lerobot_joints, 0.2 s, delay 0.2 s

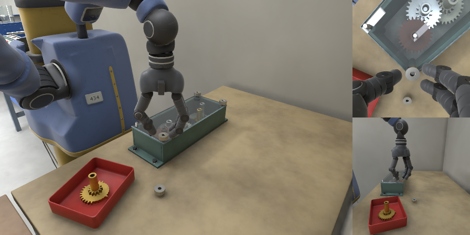R joints 143 30 -115 120 -72 41 133, 593 -102 935, -1 -1 -100, 73 68 -1, 32, tips 0 -27 176, 15 27 178, -15 27 178. Torso joints 353. Base. Camera 1000 -501 1283, -58 65 -48, 74 67 0
{"j1.pos": 143.0, "j2.pos": 30.0, "j3.pos": -114.6, "j4.pos": 119.5, "j5.pos": -72.0, "j6.pos": 41.3, "j7.pos": 132.7, "grip.pos": 21, "thumb_x.pos": 0.0, "thumb_y.pos": -27.5, "thumb_z.pos": 176.3, "index_x.pos": 15.2, "index_y.pos": 27.2, "index_z.pos": 178.2, "middle_x.pos": -15.2, "middle_y.pos": 27.1, "middle_z.pos": 178.1, "t1.pos": 352.7, "forward.pos": 0.0, "left.pos": 0.0, "turn_left.pos": 0.0}

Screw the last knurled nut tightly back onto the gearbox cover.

{"j1.pos": 147.5, "j2.pos": 29.8, "j3.pos": -121.2, "j4.pos": 115.8, "j5.pos": -70.6, "j6.pos": 43.9, "j7.pos": 97.9, "grip.pos": 21, "thumb_x.pos": 0.0, "thumb_y.pos": -27.8, "thumb_z.pos": 176.4, "index_x.pos": 15.2, "index_y.pos": 27.7, "index_z.pos": 178.4, "middle_x.pos": -15.2, "middle_y.pos": 27.5, "middle_z.pos": 178.2, "t1.pos": 353.0, "forward.pos": 0.1, "left.pos": -0.1, "turn_left.pos": 0.0}
